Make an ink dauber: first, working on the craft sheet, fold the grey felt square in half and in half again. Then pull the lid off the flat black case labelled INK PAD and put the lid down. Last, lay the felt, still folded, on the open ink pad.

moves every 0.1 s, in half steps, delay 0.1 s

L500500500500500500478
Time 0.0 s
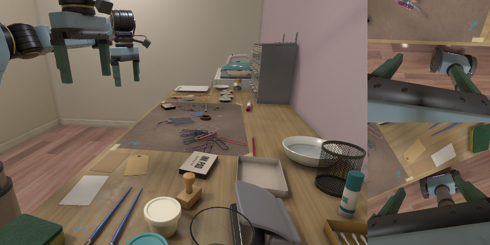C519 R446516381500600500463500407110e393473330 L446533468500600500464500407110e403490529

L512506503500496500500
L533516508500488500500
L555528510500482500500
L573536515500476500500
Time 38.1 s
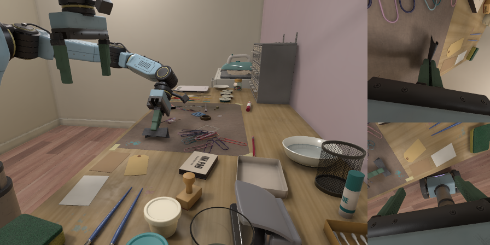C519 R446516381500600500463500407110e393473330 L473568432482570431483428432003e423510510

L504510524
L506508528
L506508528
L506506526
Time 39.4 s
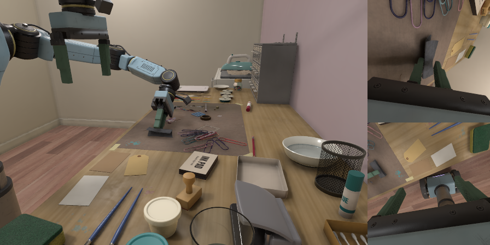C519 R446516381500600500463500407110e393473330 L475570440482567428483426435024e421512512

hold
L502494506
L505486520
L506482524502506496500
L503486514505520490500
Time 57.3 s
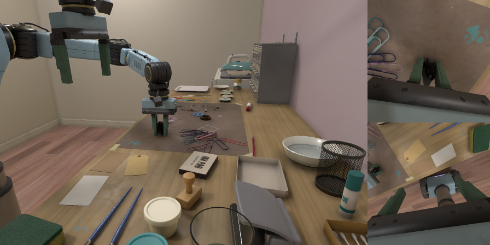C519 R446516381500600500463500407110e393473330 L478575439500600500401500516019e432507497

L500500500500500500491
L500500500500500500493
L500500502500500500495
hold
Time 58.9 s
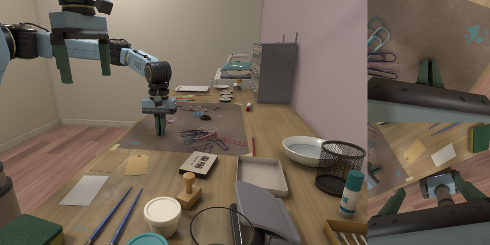C519 R446516381500600500463500407110e393473330 L478575439500600500401500516005e432506497

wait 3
L500500500500500500540
L500500500500500500540
L500500500500500500540
L500500500500500500540
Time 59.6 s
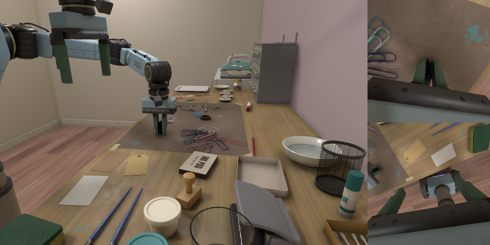C519 R446516381500600500463500407110e393473330 L478574439500600500401500516022e432506497

hold
hold
hold
hold
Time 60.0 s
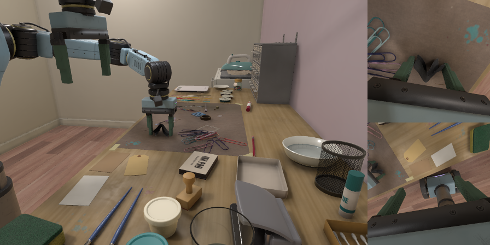C519 R446516381500600500463500407110e393473330 L478574439500600500401500516062e432506497

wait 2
L500496500
L500488502
L500486504
L500492502
hold
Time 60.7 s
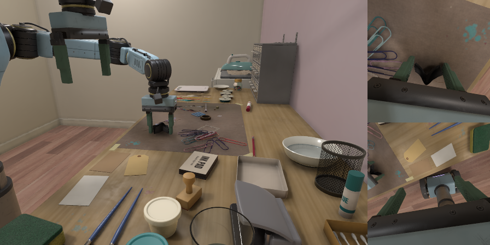C519 R446516381500600500463500407110e393473330 L478573440500600500401500516062e432506498

hold
L500484500500500500508
L500468500
L500464506500496500500
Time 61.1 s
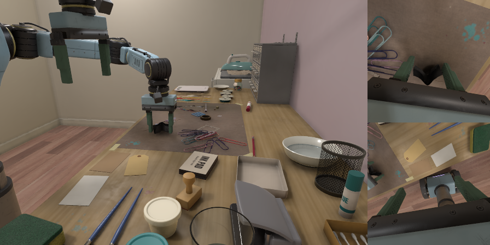C519 R446516381500600500463500407110e393473330 L478571440500600500401500516063e432505498

L499470512502490500500
L500480526502476500500
L501492536500462500500
L499498536500464500500
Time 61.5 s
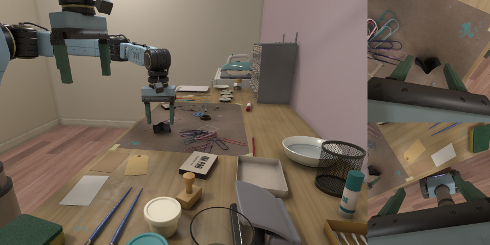C519 R446516381500600500463500407110e393473330 L478564443500600500400500507070e431503501

L498500528500472500500
L499500514500484500500
hold
hold
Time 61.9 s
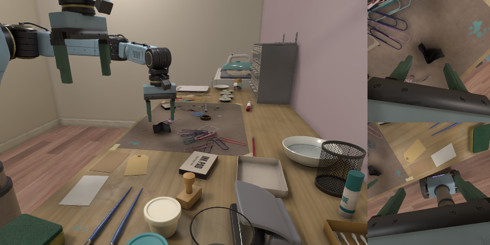C519 R446516381500600500463500407110e393473330 L478564449500600500401500485070e428503505

L500514500500504502476
L498526502500508500500e502502498
L498528502500508500500
L500522504500506500500
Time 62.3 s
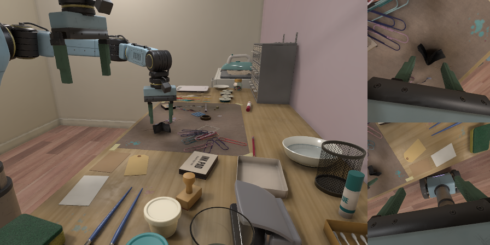C519 R446516381500600500463500407110e393473330 L478567449500600500401500488050e428503505

L500514502
hold
hold
hold
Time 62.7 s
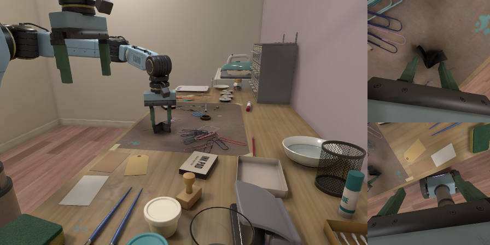C519 R446516381500600500463500407110e393473330 L478570449500600500400500490046e428504505

L500500500500500500460
L500500500500500500460
L500500500500500500460
L500500500500500500469
hold
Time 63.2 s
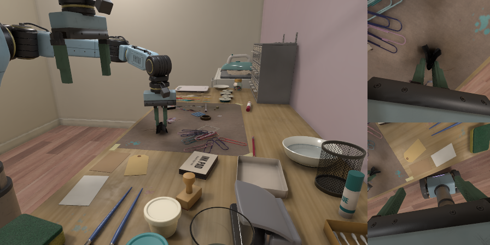C519 R446516381500600500463500407110e393473330 L478570449500600500400500490009e428504505

hold
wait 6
L504500498501500488500
L506500494504500474500
L507498489505500462500
